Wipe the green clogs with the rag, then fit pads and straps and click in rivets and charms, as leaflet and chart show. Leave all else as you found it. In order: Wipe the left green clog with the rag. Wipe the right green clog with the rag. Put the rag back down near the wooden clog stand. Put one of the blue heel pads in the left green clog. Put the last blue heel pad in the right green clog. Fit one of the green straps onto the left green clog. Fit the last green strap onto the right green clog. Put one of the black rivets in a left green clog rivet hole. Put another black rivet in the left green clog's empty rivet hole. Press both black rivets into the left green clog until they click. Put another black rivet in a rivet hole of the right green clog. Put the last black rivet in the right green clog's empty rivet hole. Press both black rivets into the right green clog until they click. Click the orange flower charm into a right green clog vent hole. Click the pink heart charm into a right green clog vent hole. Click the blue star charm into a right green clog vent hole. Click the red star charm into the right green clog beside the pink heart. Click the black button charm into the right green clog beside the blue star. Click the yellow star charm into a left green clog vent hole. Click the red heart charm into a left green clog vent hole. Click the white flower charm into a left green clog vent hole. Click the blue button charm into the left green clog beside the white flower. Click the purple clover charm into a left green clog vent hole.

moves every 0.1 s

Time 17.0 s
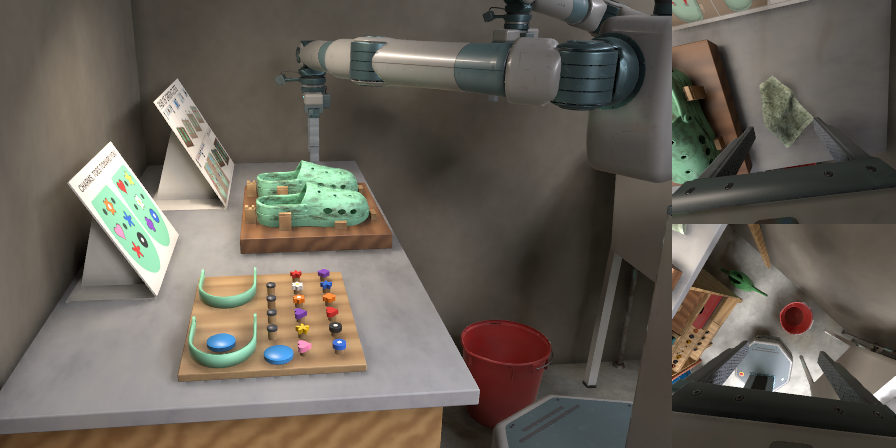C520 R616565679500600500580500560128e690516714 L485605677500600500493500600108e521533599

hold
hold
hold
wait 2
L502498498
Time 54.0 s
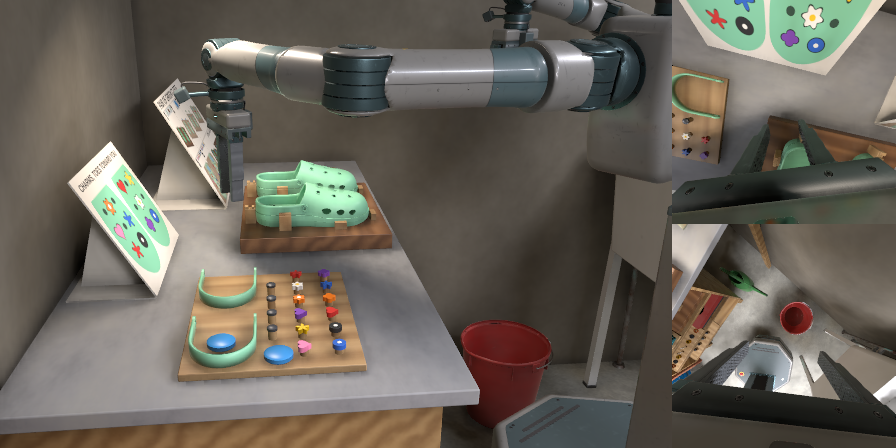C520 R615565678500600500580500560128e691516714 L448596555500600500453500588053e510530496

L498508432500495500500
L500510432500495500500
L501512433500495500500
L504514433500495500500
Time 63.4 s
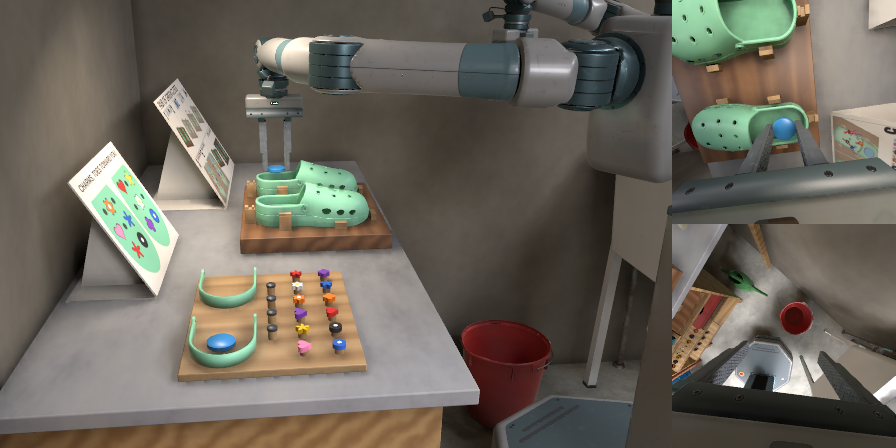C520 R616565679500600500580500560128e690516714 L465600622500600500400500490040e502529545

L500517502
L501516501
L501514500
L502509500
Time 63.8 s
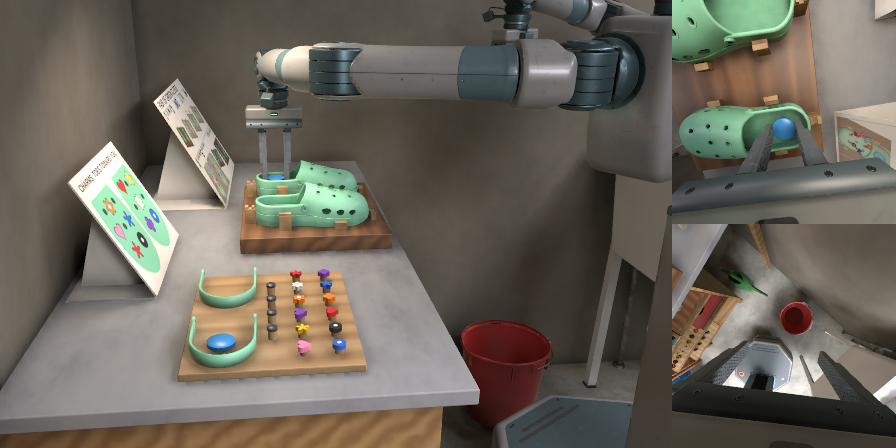C520 R615565679500600500580500560128e690516714 L465606623500600500400500492040e502532546

hold
hold
hold
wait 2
L501498499500500500510
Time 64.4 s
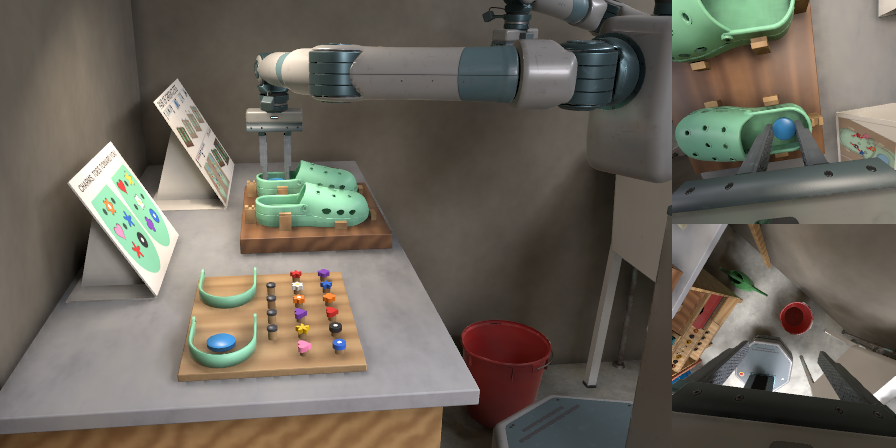C520 R615565679500600500580500560128e690516714 L465607623500600501400500492040e502533546

L501498499500500500507
hold
hold
L501495500
L501489500
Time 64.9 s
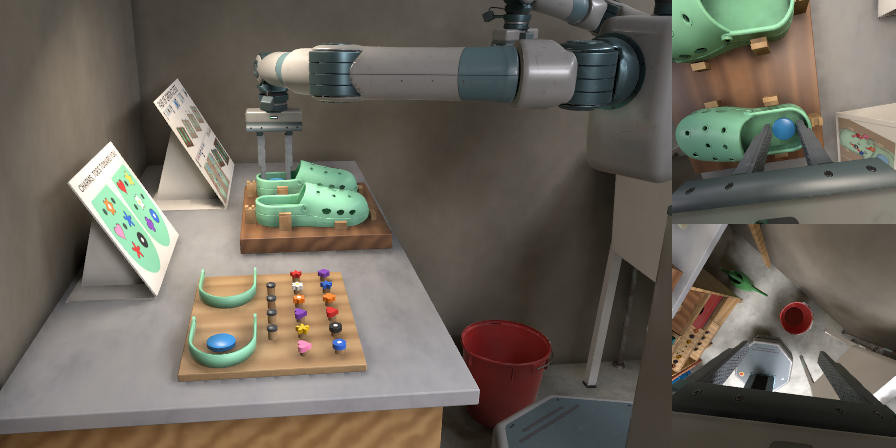C520 R615565679500600500580500560128e690516714 L465607623500600501400500492047e502533546

L502486500
hold
hold
hold
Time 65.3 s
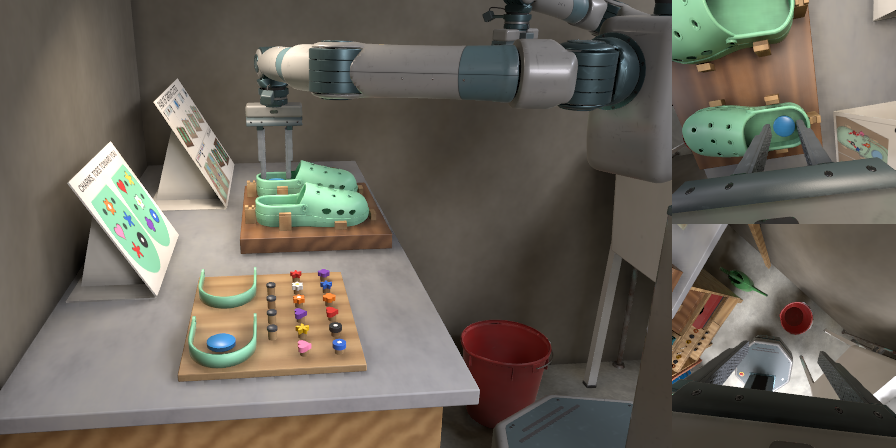C520 R616565678500600500580500560128e690516714 L465604623500600501400500492047e502531545

hold
L511498501500500500460
L520499501500500500460
L527501501500500500460
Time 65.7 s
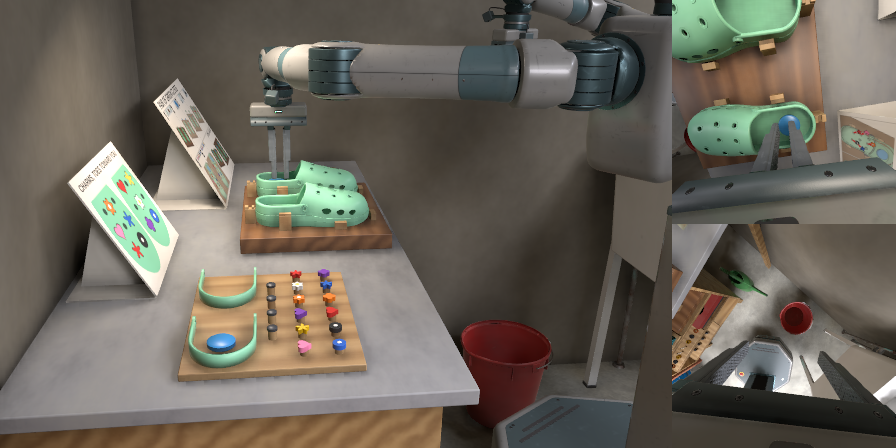C520 R615565679500600500580500560128e690516714 L468604623500600501400500492005e502531545

L525505501500500500483
L514507500
L501507500
L491504499
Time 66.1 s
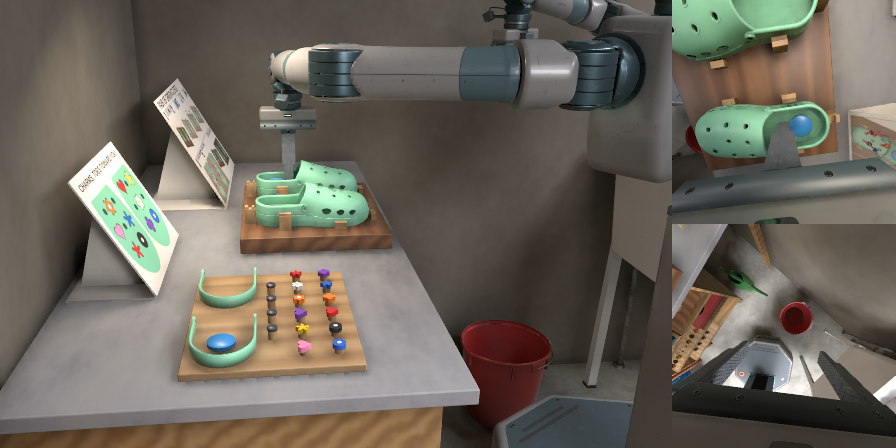C520 R616565679500600500580500560128e690516714 L472607623500600500400500492000e502532543

L488500499
L492492499
L498483499
L500476500
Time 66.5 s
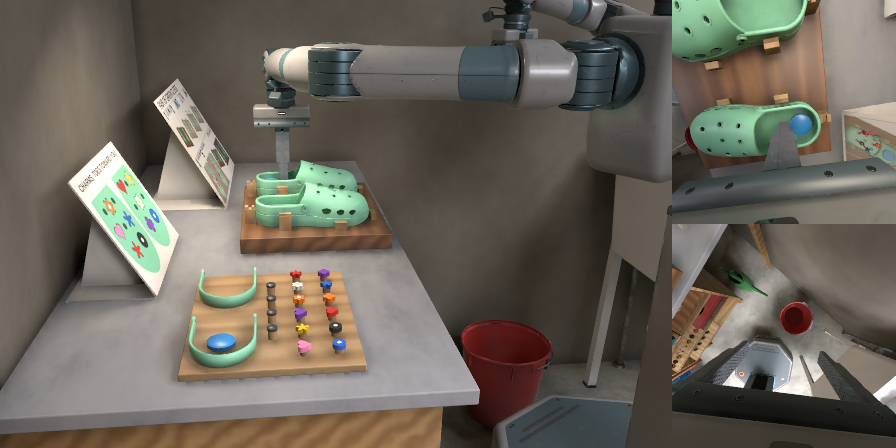C520 R615565679500600500580500560128e690516714 L469604623501600501400501492000e502532544

L500474499
L499480500
hold
hold
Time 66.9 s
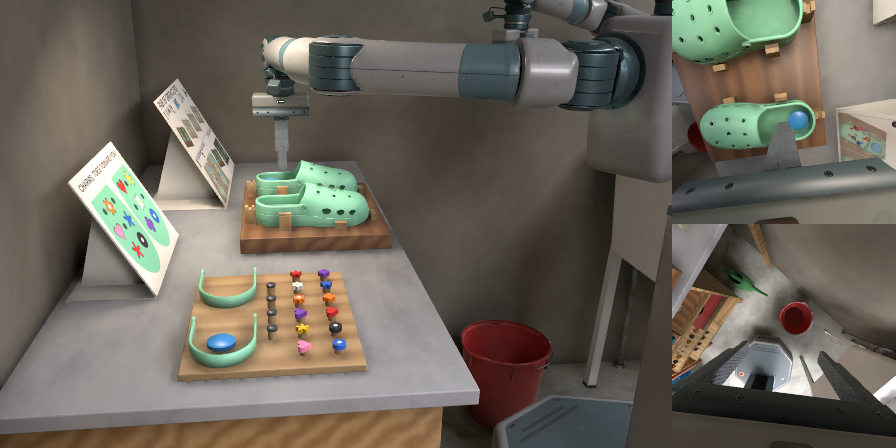C520 R616565679500600500580500560128e690516714 L469598623500600501400500492000e502529544

hold
L501496488500502500540
L500492476500503501540
L499489459500505501540
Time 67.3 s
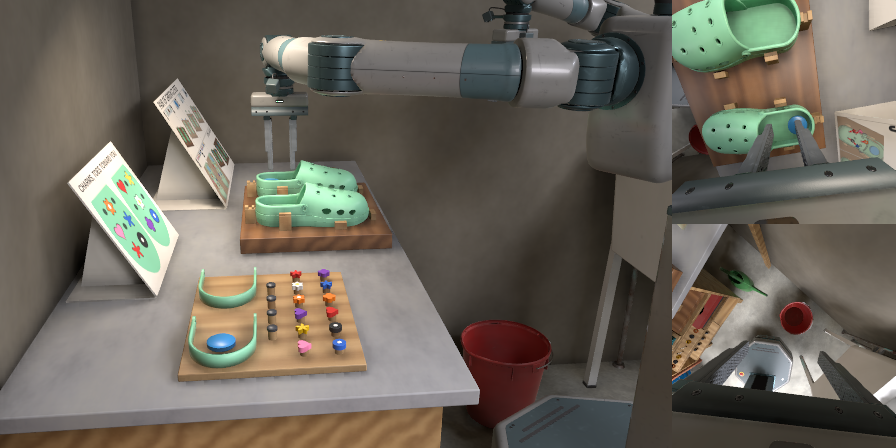C520 R615565679500600500580500560128e690516714 L468597619500600501400500494052e502529541

L498487449500507500500
L498489440500509500500
L497492435500509499500e505499446
L497495433500510500500e508498444
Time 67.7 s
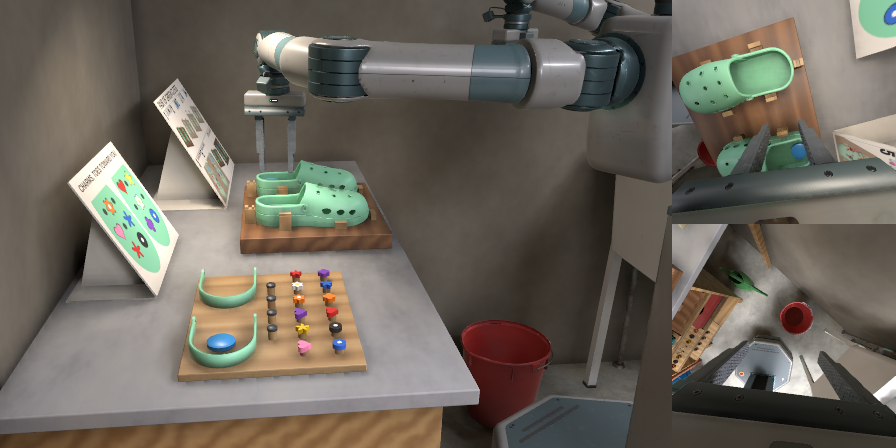C520 R615565678500600500580500560128e690516714 L467594599500600501400500504053e502528523

L497497433500511500500
L498499433500512500500
L497500433499512499500
L497502432499512499500
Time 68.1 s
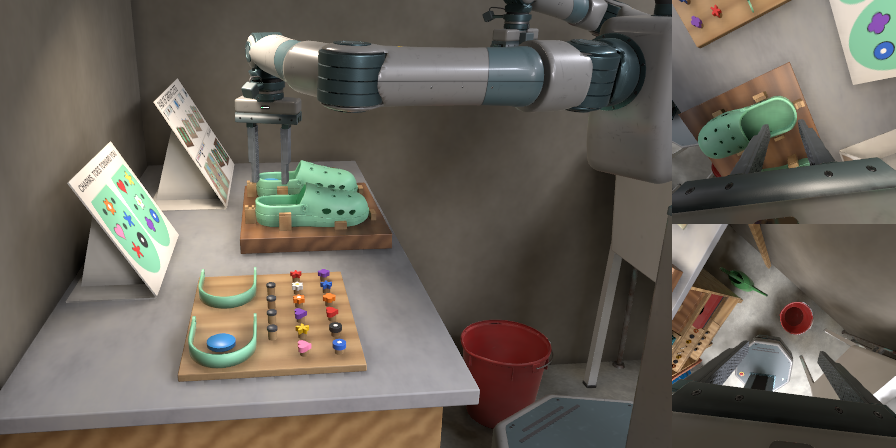C520 R616565678500600500580500560128e691516714 L466594576500600501402500518053e507529503

L497503432499513500500
L497503432499513500500
L497503433500513500500
L497504433500513500500
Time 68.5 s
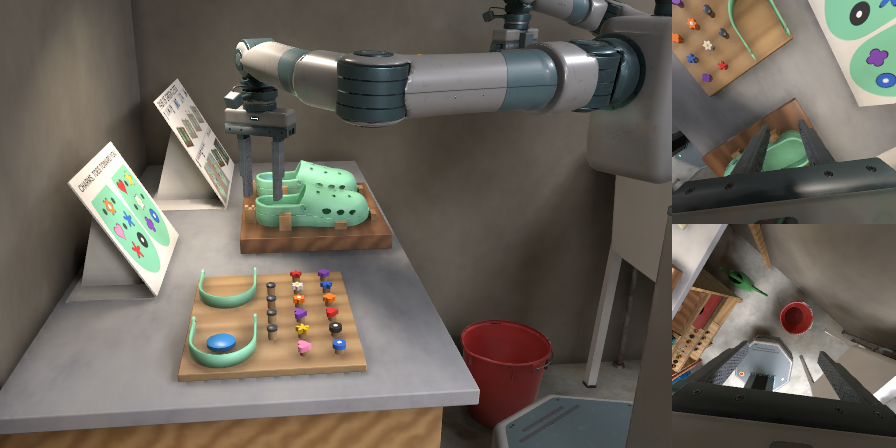C520 R616565678500600500580500560128e691516714 L464596553500600501406500533053e514531486

L497505433500514500500
L497505433499514500500
L497505433499514500500
L497506433499513500500
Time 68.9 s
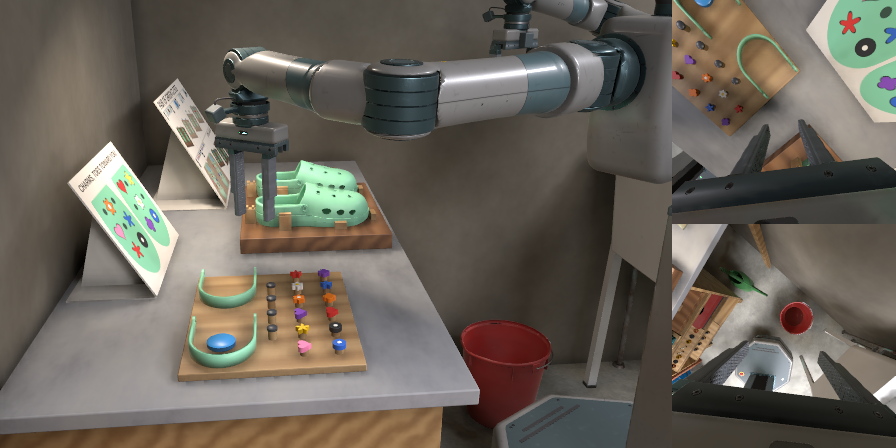C520 R615565678500600500580500560128e691516714 L463598530500600501412500548053e523533472

L497507433500513500500
L497508433500513501500e525505473
L497508433499513501500e524506475
L497509434499513501500
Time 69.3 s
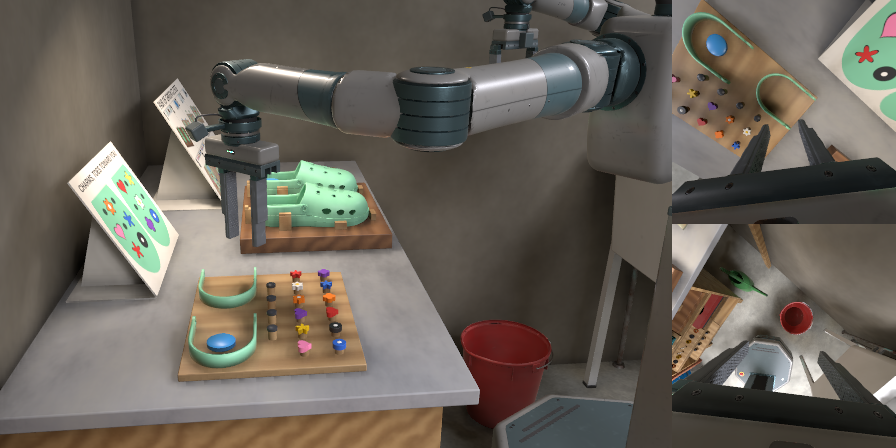C520 R615565678500600500580500560128e691516714 L461601508500600501421499561053e532534461

L497509434499513500500
L497510434500512500500
L497511433500511500500
L497512433499511501500e514504488
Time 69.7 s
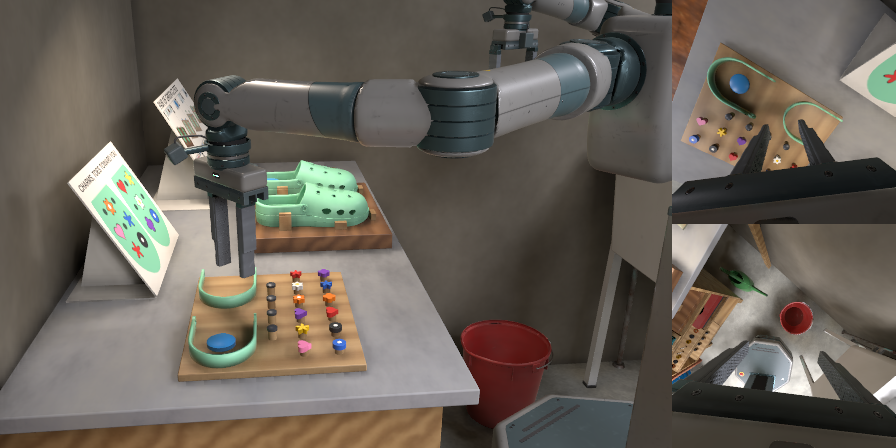C520 R615565678500600500580500560128e691516714 L460605485500600501430499572053e539535455

L497513435499510501500e513505490
L498515438499509501500e508504493
L498516443499508501500e504503496
L498514453499506501500e503503498
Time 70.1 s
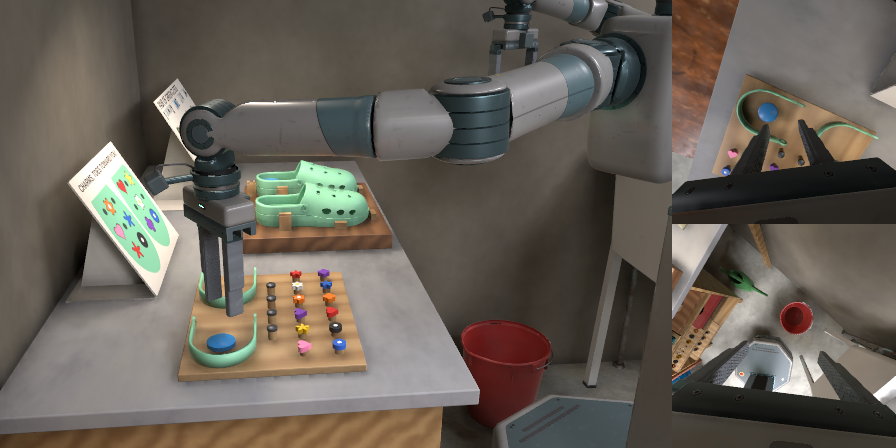C520 R616565678500600500580500560128e691516714 L459611464500600501439499579053e543536452

L499511464499505501500
L500506479
hold
L501499497500500500500
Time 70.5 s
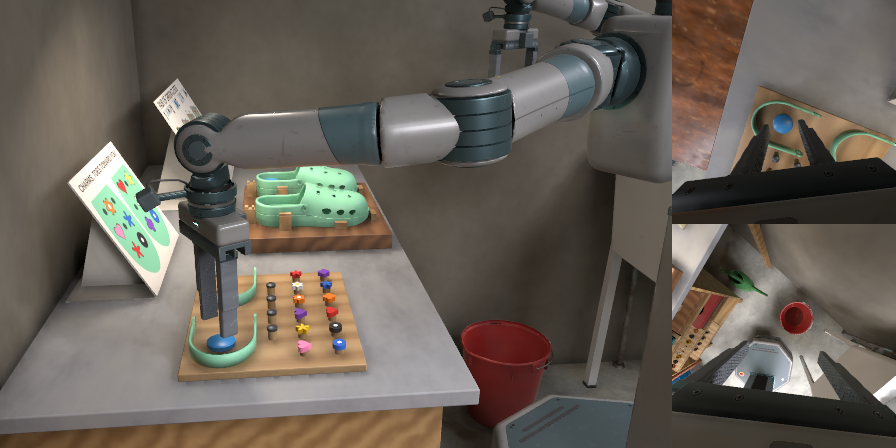C520 R615565678500600500580500560128e691516714 L458613457500600501441499581053e543537452

hold
hold
hold
L502505500499500500500
L503511500
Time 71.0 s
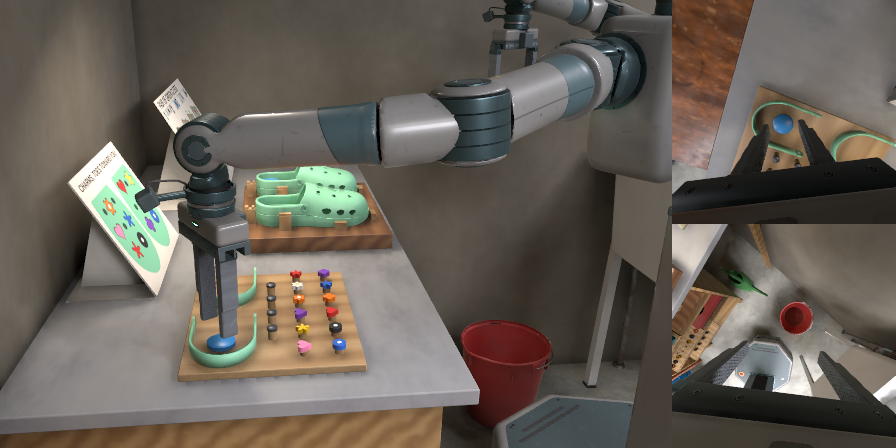C520 R615565678500600500580500560128e691516714 L458613457500600501441499581053e543537452

L503514500
L502513500
L502512500
L501510500
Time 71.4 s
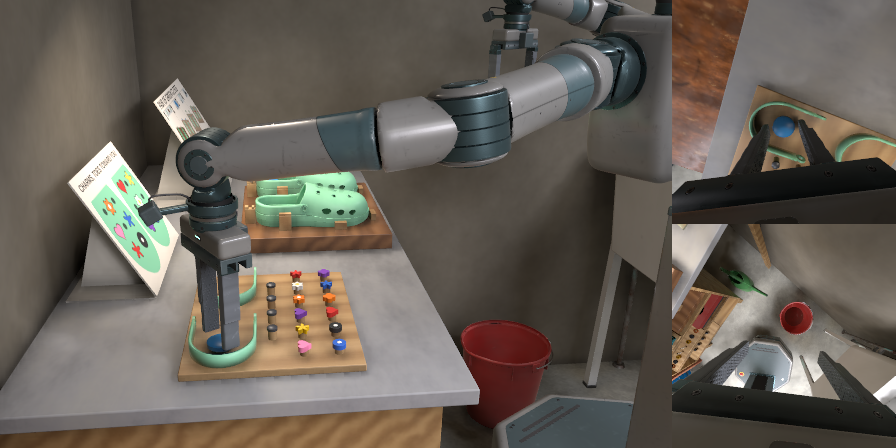C520 R615565678500600500580500560128e691516714 L459619457500600500441500581053e543538452

L501506500
L501502500
hold
hold
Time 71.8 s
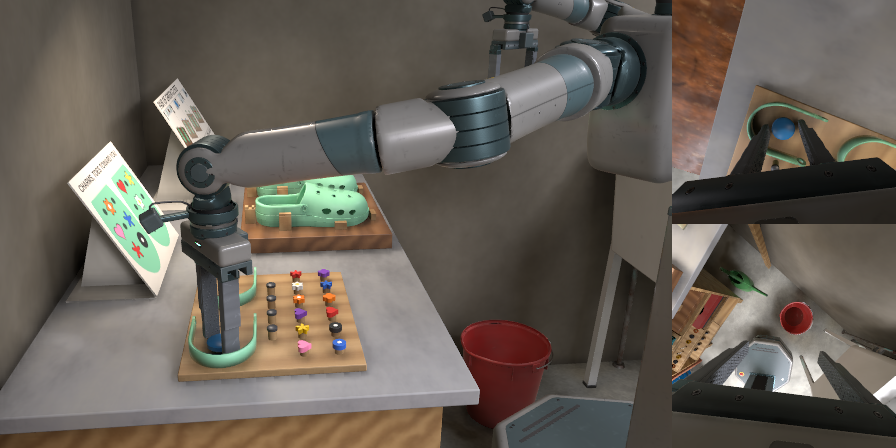C520 R615565678500600500580500560128e691516714 L459621457500600500441500581053e543538452

hold
L501499500500500500460
L501499500500500500460
L501498500500500500460
L501498499500500500490
L501498499500500500490
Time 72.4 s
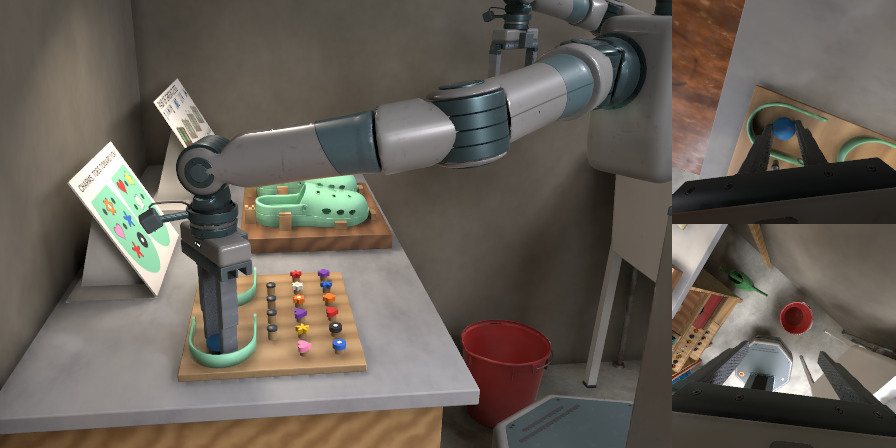C520 R615565678500600500580500560128e691516714 L459621457500600500441500581040e542538452

L502499500500500500490
L502495501
L502487502
L502480509500498500500
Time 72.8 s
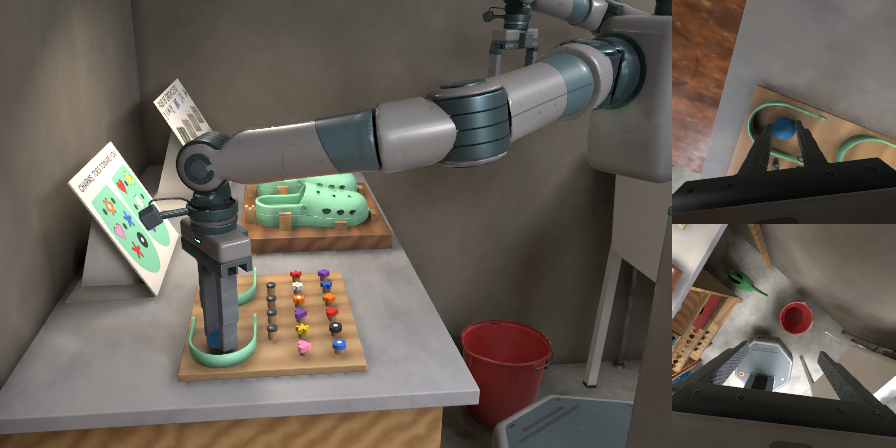C520 R615565678500600500580500560128e691516714 L459619457500600500441500581040e543537452

L503477521500496500500e500499500
L505476536500492500500e498500501
L506476548500490500500
L507476556500488500500
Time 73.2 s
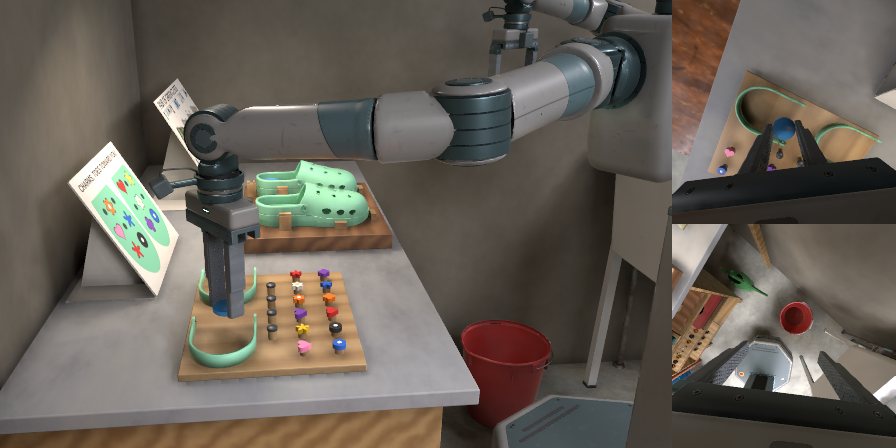C520 R615565678500600500580500560128e691516714 L460611470500600499434500575040e543537452

L508477560500486500500
L508479562501484500500
L508481563501483500500e484498513
L508483563501483500500e481500516
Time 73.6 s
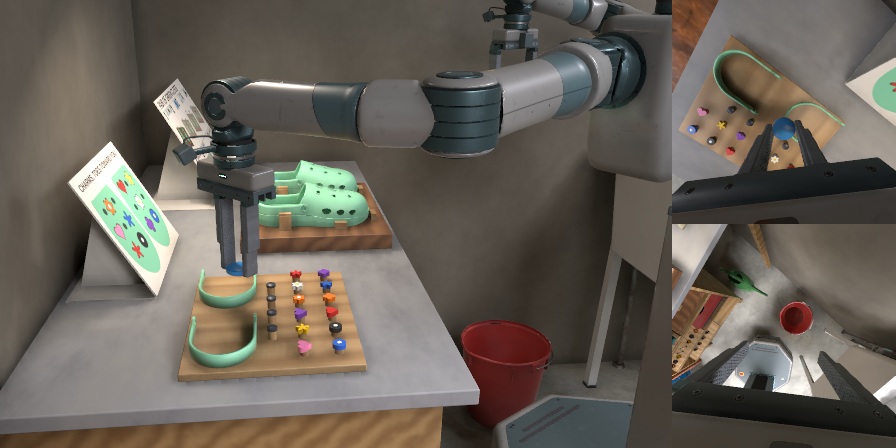C520 R616565678500600500580500560128e691516714 L462604491500600499421500561040e540535454

L508483564501483500500e481500517
L508484563501482500500e477498521
L508485564501481500500e476496523
L508486564501481499500e474496527
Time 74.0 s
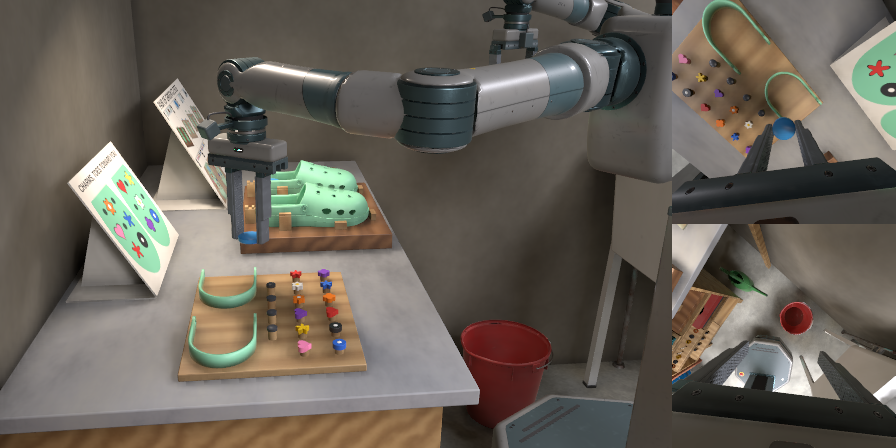C520 R615565678500600500580500560128e691516714 L464599512500600500410500543040e533535460

L509488564500481499500
L509489564500481500500
L509490564500482500500
L508490564501482500500
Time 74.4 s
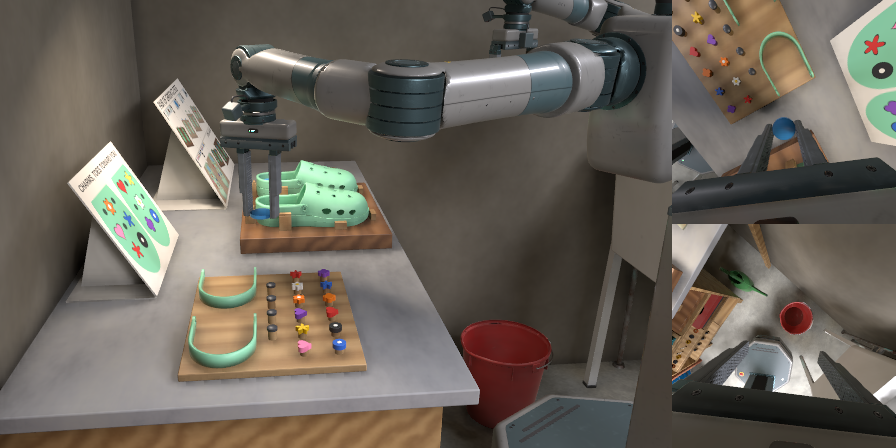C520 R615565679500600500580500560128e690516714 L466596534500600499403500522040e525533470

L508491564501483500500
L508494565501483500500
L509497565500484500500
L508500563500486500500
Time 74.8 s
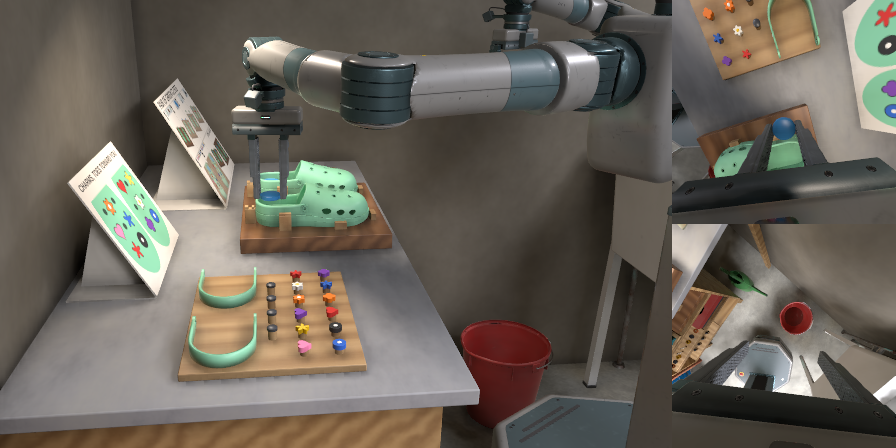C520 R615565679500600500580500560128e690516714 L469595556501600499400501503040e516531483

L508504559500488501500
L507507551501490501500e483497539
L506509540501492501500e488496531
L504506527501495500500e491497522
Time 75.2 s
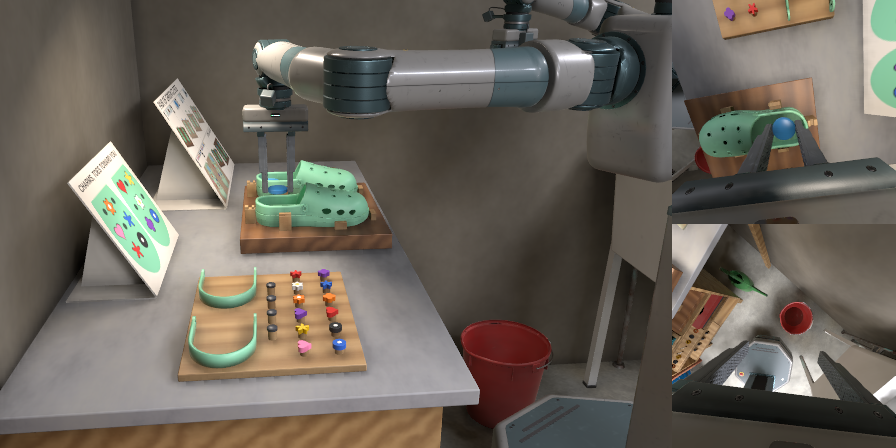C520 R615565679500600500580500560128e690516714 L471598573500600499400500491040e509530496

hold
L502500505
hold
hold
hold
